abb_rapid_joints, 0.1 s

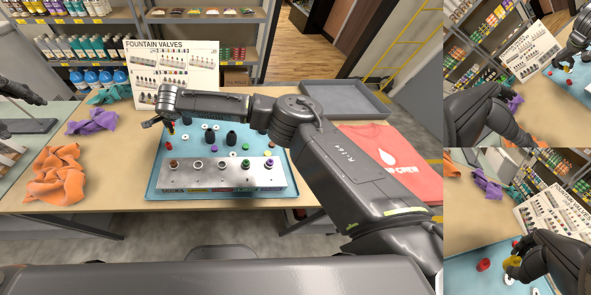R joints 83 -4 -90 76 52 -66 57, 538 181 105, 1 1 -100, 87 50 1, 18, tips 13 24 104, 20 54 105, 5 55 105, -9 33 52, -18 33 47. L joints 45 114 -24 124 103 -65 24, 382 402 307, 0 0 -100, -100 0 0, 81, tips 13 10 103, 18 -89 104, 3 -89 105, -11 -90 102, -24 -88 86. Torso joints 665. Base. Head -1 53. Camera 127 1 527, 60 -2 -80, -2 -100 0
T_ROB_R: MoveAbsJ [83.2,-3.5,-89.5,75.6,52.3,-65.7,56.5], vmax, fine, tool0;
T_ROB_R: g_MoveTo 17.8;
T_ROB_R: Set_thumb [12.9,24.1,104.2];
T_ROB_R: Set_index [19.7,54.5,104.7];
T_ROB_R: Set_middle [4.8,54.7,105.2];
T_ROB_R: Set_ring [-8.5,33.3,52.2];
T_ROB_R: Set_little [-17.9,33.3,46.8];
T_ROB_L: MoveAbsJ [45.1,113.9,-23.8,123.6,103.0,-65.1,24.1], vmax, fine, tool0;
T_ROB_L: g_MoveTo 80.6;
T_ROB_L: Set_thumb [12.6,10.3,103.3];
T_ROB_L: Set_index [17.8,-89.0,104.3];
T_ROB_L: Set_middle [3.4,-89.5,105.3];
T_ROB_L: Set_ring [-10.6,-90.1,102.1];
T_ROB_L: Set_little [-23.7,-87.9,85.8];
Set_torso [665.3];
Set_base [0.0,0.0,0.0];
Set_head [-1.4,53.0];

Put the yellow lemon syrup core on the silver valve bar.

T_ROB_R: MoveAbsJ [84.7,7.7,-91.7,98.6,50.9,-70.8,65.6], vmax, fine, tool0;
T_ROB_R: g_MoveTo 2.6;
T_ROB_R: Set_thumb [13.9,37.1,100.2];
T_ROB_R: Set_index [18.7,49.5,103.7];
T_ROB_R: Set_middle [4.8,46.7,102.2];
T_ROB_R: Set_ring [-8.5,33.3,50.8];
T_ROB_R: Set_little [-17.6,33.2,45.4];
T_ROB_L: MoveAbsJ [45.3,114.0,-24.4,123.8,102.8,-64.8,24.1], vmax, fine, tool0;
Set_torso [667.1];
Set_base [0.0,0.1,0.0];
